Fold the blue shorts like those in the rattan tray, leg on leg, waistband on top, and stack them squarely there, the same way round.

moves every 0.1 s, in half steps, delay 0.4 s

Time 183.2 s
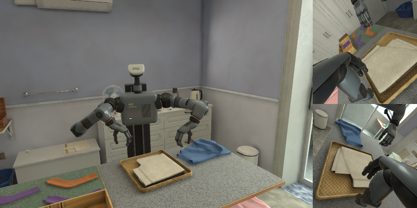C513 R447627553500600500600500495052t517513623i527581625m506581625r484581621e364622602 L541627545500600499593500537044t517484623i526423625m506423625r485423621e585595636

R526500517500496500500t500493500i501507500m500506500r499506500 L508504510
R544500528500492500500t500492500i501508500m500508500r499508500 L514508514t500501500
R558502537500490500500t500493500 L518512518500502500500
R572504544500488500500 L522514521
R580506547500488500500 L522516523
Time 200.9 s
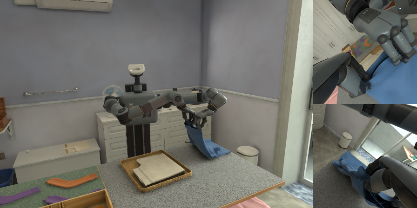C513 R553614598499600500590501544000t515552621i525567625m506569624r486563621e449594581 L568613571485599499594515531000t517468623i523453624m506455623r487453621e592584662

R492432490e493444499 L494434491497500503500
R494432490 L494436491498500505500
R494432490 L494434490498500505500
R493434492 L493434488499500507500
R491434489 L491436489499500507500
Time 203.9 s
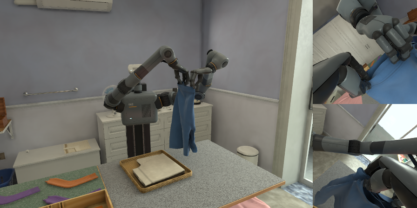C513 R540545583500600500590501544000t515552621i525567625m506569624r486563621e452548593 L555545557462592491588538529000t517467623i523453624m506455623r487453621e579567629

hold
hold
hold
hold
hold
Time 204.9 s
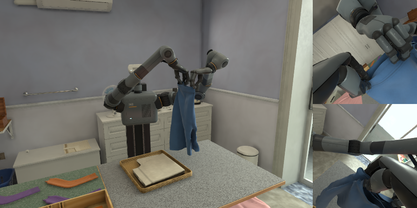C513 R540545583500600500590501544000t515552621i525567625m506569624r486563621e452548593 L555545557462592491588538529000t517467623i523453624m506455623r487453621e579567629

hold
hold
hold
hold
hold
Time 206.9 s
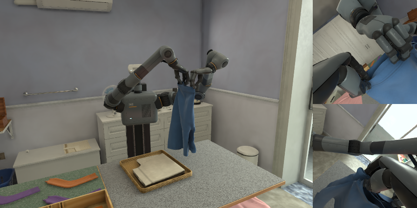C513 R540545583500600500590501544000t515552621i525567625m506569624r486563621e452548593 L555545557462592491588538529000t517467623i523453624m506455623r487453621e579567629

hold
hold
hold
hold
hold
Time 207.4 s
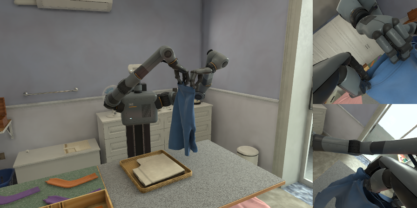C513 R540545583500600500590501544000t515552621i525567625m506569624r486563621e452548593 L555545557462592491588538529000t517467623i523453624m506455623r487453621e579567629

hold
hold
hold
hold
hold
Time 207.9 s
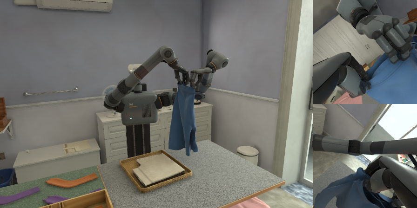C513 R540545583500600500590501544000t515552621i525567625m506569624r486563621e452548593 L555545557462592491588538529000t517467623i523453624m506455623r487453621e579567629

hold
hold
hold
hold
hold
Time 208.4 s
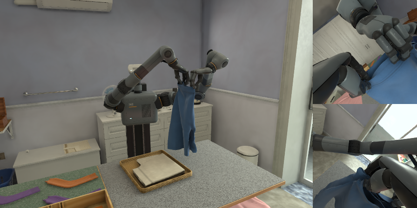C513 R540545583500600500590501544000t515552621i525567625m506569624r486563621e452548593 L555545557462592491588538529000t517467623i523453624m506455623r487453621e579567629

hold
hold
hold
hold
hold
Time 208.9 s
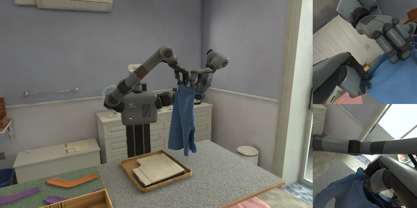C513 R540545583500600500590501544000t515552621i525567625m506569624r486563621e452548593 L555545557462592491588538529000t517467623i523453624m506455623r487453621e579567629

hold
hold
hold
hold
hold
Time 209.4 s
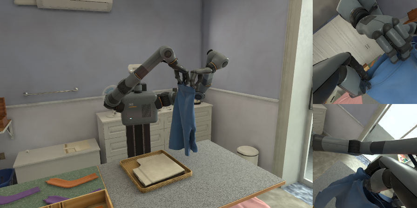C513 R540545583500600500590501544000t515552621i525567625m506569624r486563621e452548593 L555545557462592491588538529000t517467623i523453624m506455623r487453621e579567629

hold
hold
hold
hold
hold
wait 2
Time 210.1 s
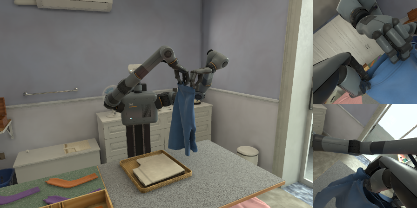C513 R540545583500600500590501544000t515552621i525567625m506569624r486563621e452548593 L555545557462592491588538529000t517467623i523453624m506455623r487453621e579567629

hold
hold
hold
hold
hold
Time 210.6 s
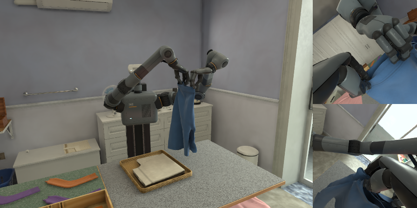C513 R540545583500600500590501544000t515552621i525567625m506569624r486563621e452548593 L555545557462592491588538529000t517467623i523453624m506455623r487453621e579567629

hold
hold
hold
hold
hold
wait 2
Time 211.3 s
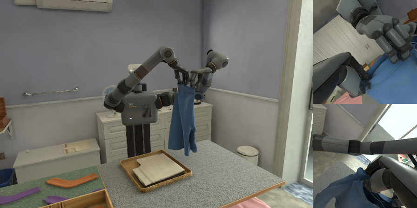C513 R540545583500600500590501544000t515552621i525567625m506569624r486563621e452548593 L555545557462592491588538529000t517467623i523453624m506455623r487453621e579567629

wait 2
R491498499 L490498497
R481498495499500498500 L481498495498500501500
R467498492499502498500 L466498490498502501500
R454500488 L454496487498504501500e494496491
R446500485499502498500 L446496483496504502500
R442500485497504499500 L439494484
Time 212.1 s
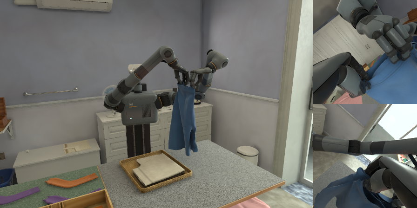C513 R540545583499600500590501544000t515552621i525567625m506569624r486563621e451548593 L554545556462592491588539529000t517467623i523453624m506455623r487453621e579567629

R440500485497504499500 L439496484496502502500
R442502485499504498500e444514473 L439496484496504502500
R441502483499504498500 L439498482496504502500
R441502483 L438498480496504502500
R441502483498502501500 L440498481496504502500
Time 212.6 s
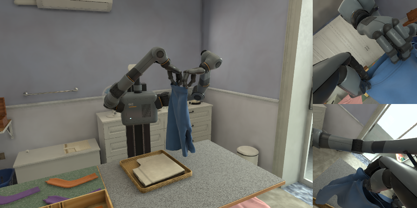C513 R528545579501600498591500542000t515552621i525567625m506569624r486563621e440553584 L542544553461592490588540526000t517467623i523453624m506455623r487453621e577568626

R443502482498504501500 L440498481496504502500
R444502484497504499500 L440500481497502503500e484494481
R443502482497504499500 L440500481497502503500
R442504480 L440498481496502502500
R442502480500502500500 L440500479498504501500
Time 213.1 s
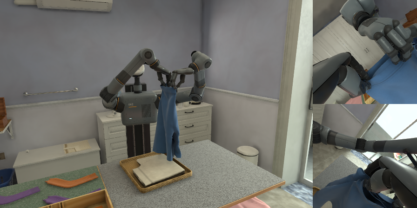C513 R512546575502600496592499539000t515552621i525566625m506569624r486563621e426557577 L526544547460591489589541521000t517467623i523453624m506455623r487453621e573568620

R442504480500502500500 L440502479498504501500
R442506480500502500500 L442502478
R444506480498502501500 L442502478496502502500
R445504481497502499500e456508503 L440504479
R445506481 L440506481498502501500
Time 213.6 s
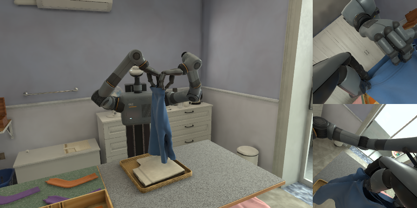C513 R497547569503600494593499536000t515552621i525566625m506569624r486563621e413562575 L510544542459590488589543518000t517467623i523453624m506455623r487453621e566567614

R444508480500502500500 L442504478498502501500e470490484
R443508478500504500500 L442506478496502502500
R446508479e454506510 L443508478
R451508481498502501500e452496515 L449506480498502501500
R457506485e460498514 L455504484498502501500
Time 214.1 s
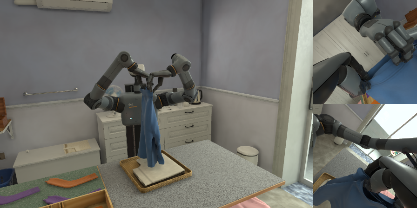C513 R482549564504600492594499534000t515552621i525566625m506569624r486563621e401566575 L494545536458590488589544515000t517467623i523453624m506455623r487453621e558567608

R468504489 L465504488
R479502491500502500500 L477502492498500501500
R491500495
L500500500
L503500501
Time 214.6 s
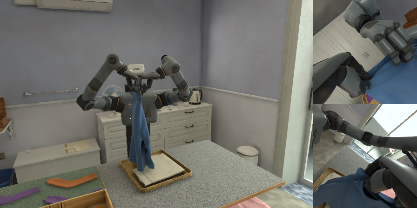C513 R468552558504600491595499532000t515552621i525566625m506569624r486563621e389568577 L479547530457589487589544512000t517467623i523453624m506455623r487453621e549565603

R501498502
hold
hold
hold
R501496502
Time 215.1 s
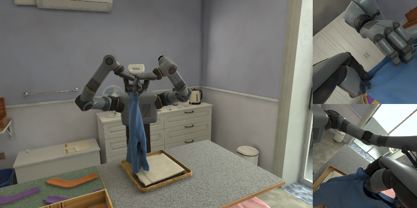C513 R465552557504600491595499531000t515552621i525566625m506569624r486563621e387569578 L476547529457589486589545512000t517467623i523453624m506455623r487453621e547565602

hold
hold
hold
hold
hold
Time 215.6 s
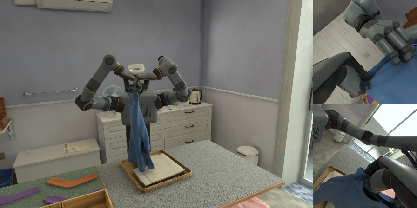C513 R465552557504600491595499531000t515552621i525566625m506569624r486563621e387568578 L476547528457589486589545512000t517467623i523453624m506455623r487453621e547565602

hold
hold
hold
hold
hold
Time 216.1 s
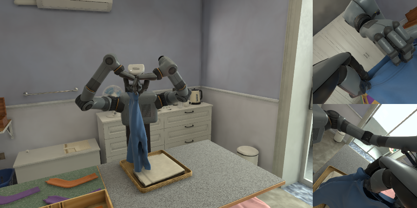C513 R465552557504600491595499531000t515552621i525566625m506569624r486563621e387568578 L476547528457589486589545512000t517467623i523453624m506455623r487453621e547565602

hold
hold
hold
hold
hold
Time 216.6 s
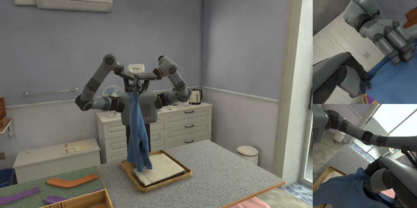C513 R465552557504600491595499531000t515552621i525566625m506569624r486563621e387568578 L476547529457589486589545512000t517467623i523453624m506455623r487453621e547565602

hold
hold
hold
hold
hold
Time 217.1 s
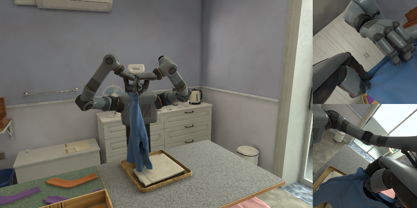C513 R465552557504600491595499531000t515552621i525566625m506569624r486563621e387568578 L476547529457589486589545512000t517467623i523453624m506455623r487453621e547565602

hold
hold
hold
hold
hold
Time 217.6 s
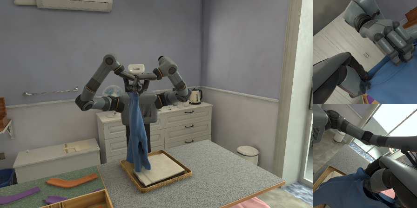C513 R465552557504600491595499531000t515552621i525566625m506569624r486563621e387568578 L476547529457589486589545512000t517467623i523453624m506455623r487453621e547565602

hold
hold
hold
hold
hold
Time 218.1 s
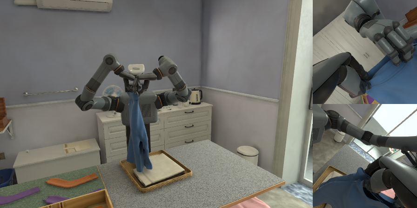C513 R465552557504600491595499531000t515552621i525566625m506569624r486563621e387568578 L476547529457589486589545512000t517467623i523453624m506455623r487453621e547565602

hold
hold
hold
hold
hold
hold
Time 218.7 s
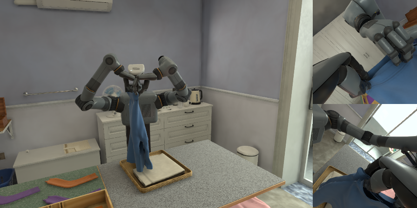C513 R465552557504600491595499531000t515552621i525566625m506569624r486563621e387568578 L476547529457589486589545512000t517467623i523453624m506455623r487453621e547565602

hold
hold
hold
hold
hold
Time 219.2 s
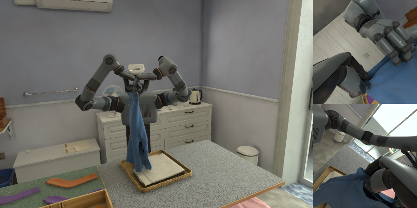C513 R465552557504600491595499531000t515552621i525566625m506569624r486563621e387568578 L476547529457589486589545512000t517467623i523453624m506455623r487453621e547565602

hold
hold
hold
hold
hold
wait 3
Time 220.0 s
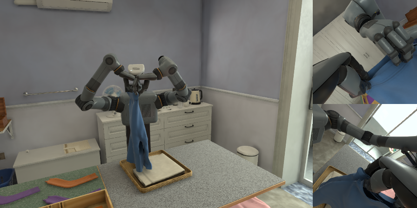C513 R465552557504600491595499531000t515552621i525566625m506569624r486563621e387568578 L476547529457589486589545512000t517467623i523453624m506455623r487453621e547565602

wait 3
R491498495 L493498494
R484498487500498500500 L484498487
R474498478 L474500478
R465500471498498501500e484490509 L464500469
R454498467e471484518 L454502467501498502500
R448498467500498500500 L445502466
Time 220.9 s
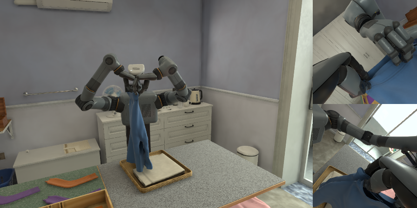C513 R465552556504600491595499531000t515552621i525566625m506569624r486563621e387568578 L476547528457589486589545512000t517467623i523453624m506455623r487453621e546565602

R444504469500498500500e479498511 L446506468499498503500
R450514473e470494517 L455512473
R482526488e474500515 L489526489
R521534509 L523536510499500498500
R550532521 L552534522
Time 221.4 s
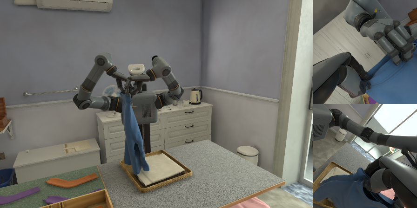C513 R455552549504599491594499533000t515552621i525566625m506569624r486563621e383567581 L466548520456589487588546513000t517467623i523453624m506455623r487453621e532560599

R560522525 L563522526499500498500
R559514528 L561514527e571520514
R554510528 L554510528501500497500e561516516
R554512528 L554512528e557520518
R556514527 L556516527501500497500
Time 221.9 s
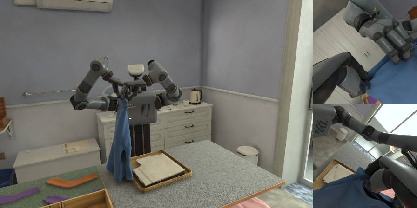C513 R452559547504599491594499534000t515552621i525566625m506569624r486563621e378568583 L464555519456589486588545513000t517467623i523453624m506455623r487453621e534565598

R557518524 L557518524503500497500
R557520524 L557522524502500495500
R553522524 L555522523
R551522525 L553522524500500496500
R553524524 L553524524502500495500
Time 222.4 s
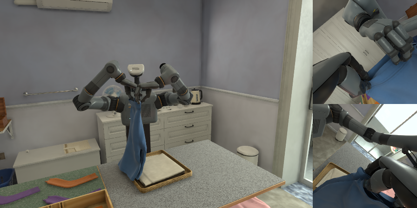C513 R468563554504600491594500534000t515552621i525566625m506569624r486563621e383569580 L480559526458590486589543514000t517467623i523453624m506455623r487453621e551571603

R553526524 L552526522502500495500
R552526522 L552528522502500495500e534512525
R552528522 L550530521501500493500e532510526
R550530523 L550532521501500493500e529512525
R548532522 L550532521502500495500e530510527
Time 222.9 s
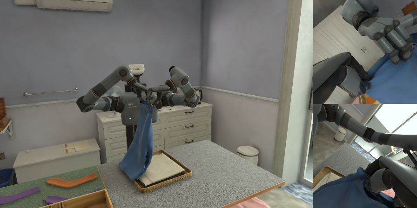C513 R483569560504600491594500534000t515552621i525566625m506569624r486563621e390571576 L495565532462592487591540514000t517467623i523453624m506455623r487453621e563577609

R549532519 L550532521502500495500
R550534521 L550532521501500493500
R548534522 L550536521
R548534522 L549534519502500495500
R550534521 L549534519502500495500
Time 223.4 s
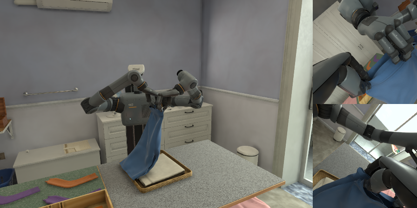C513 R497578565504600491594500534000t515552621i525566625m506569624r486563621e397573574 L509574537467594488593535515000t517467623i523453624m506455623r487453621e572581617

R548534522 L547534520502500495500
R547534520 L547536520502500495500
R547536520 L547536520500500496500
R547536520 L547536520500500496500
R547536520 L547536520502500495500e519502531
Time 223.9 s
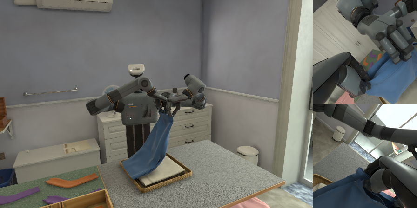C513 R510587571504600491594500534000t515552621i525566625m506569624r486563621e406576572 L523583543472595489594530516000t517467623i523453624m506455623r487453621e579585625

R547536520 L547536520502500495500
R545536521 L547538520500500496500
R545538521 L546538518500500496500
R546538518 L546536518500500496500
R546538518 L546538518502500495500
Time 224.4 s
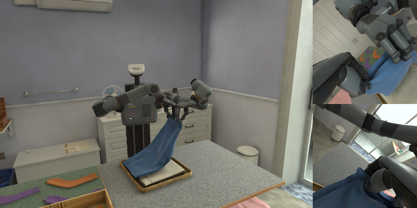C513 R523597576504600491594500534000t515552621i525566625m506569624r486563621e415579571 L536593548476596489595526516000t517467623i523453624m506455623r487453621e584588633

R544536519e535504505 L546538518
R540534518 L541534516501500497500
R534530514 L535530516500500496500
R526522511 L526522511
R518514508 L517514506
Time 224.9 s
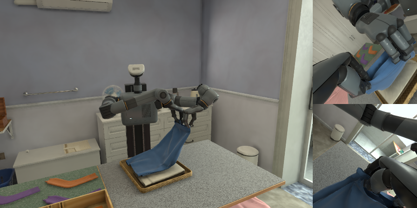C513 R536608581504600491594500534000t515552621i525566625m506569624r486564621e426582572 L549604553480597490596522517000t517467623i523453624m506455623r487453621e588590641

L508508503
R501502502
hold
hold
hold
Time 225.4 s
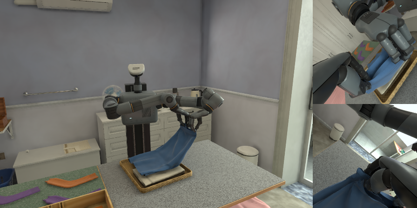C513 R545615584504600491594500534000t515552621i525566625m506569624r486564621e433584574 L557611556482598490597520517000t517467623i523453624m506455623r487453621e589591646

hold
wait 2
R507498497 L508498499499498498500
R515496494500496500500 L520496496499496498500
R527496491497494499500 L533494495499494498500
R534496488497494499500 L539494495499492498500
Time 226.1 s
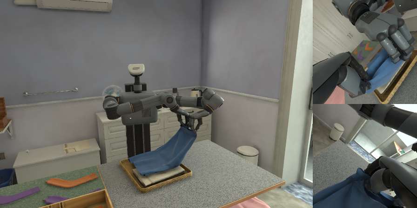C513 R545615584504600491594499534000t515552621i525566625m506569624r486564621e433584574 L557612556482598491597519517000t517467623i523453624m506455623r487453621e589591646

R535498490500494500500 L543496495499492498500
R534498493500494500500 L544496497499492498500
R535498495497494499500 L541498501499494498500
R536498498 L542498502501496497500
R538500502499496498500 L543500504501496497500
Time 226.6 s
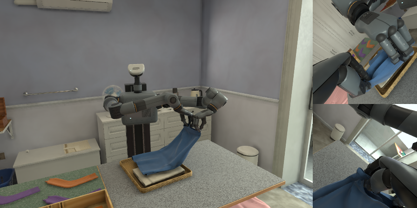C513 R551615582505599490593499537000t515552621i525566625m506569624r486564621e438583575 L565611555484598489596518522000t517467623i523453624m506455623r487453621e590590646

R536500503 L541500505501496497500
R529500503500498500500 L534502504e502492504
R521500504500498500500 L523500504499498498500
R510500503 L512500504
R503500501
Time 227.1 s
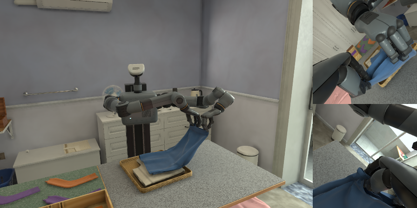C513 R561615581505599490591499542000t515552621i525566625m506569624r486564621e449583580 L576611555486598489595517526000t517467623i523453624m506455623r487453621e590590646

hold
hold
hold
hold
hold
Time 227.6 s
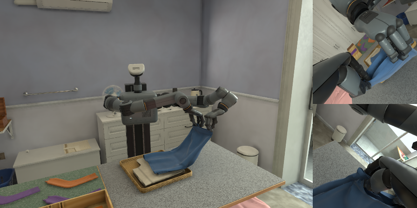C513 R565615582505599490590499543000t515552621i525566625m506569624r486564621e454582583 L581611556487598488595516528000t517467623i523453624m506455623r487453621e590588647

hold
R497498499 L497496499
R490494497 L490492496501500502500
R480486493 L480488493
R465478488 L467480488501500502500
R455472486 L455474484499500503500
R446466483e453484476 L445466481499500503500
R440462481 L440462479500500504500
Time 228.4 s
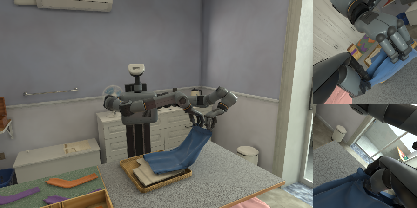C513 R564615581505599490590499543000t515552621i525566625m506569624r486564621e453582583 L580610555486598488595516528000t517467623i523453624m506455623r487453621e590588646

R438460480503500501500 L437460478500500504500e492492475
R439460477 L436460476500500504500e489488474
R439458477 L437458478500500504500e490490470
R440458479 L439458477498500505500e488492470
R440456479501498502500 L440456479498500505500e487488473
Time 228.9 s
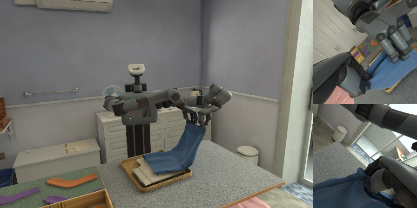C513 R552607577506599490590499543000t515552621i525566625m506569624r486564621e442580577 L568603551484598488594519528000t517467623i523453624m506455623r487453621e588588642

R440456479 L440458479499500507500
R440456481 L440456479497500508500
R440456481 L442456478496500506500
R442456478 L442454480498500505500
R442456478500498500500 L442454480499498507500
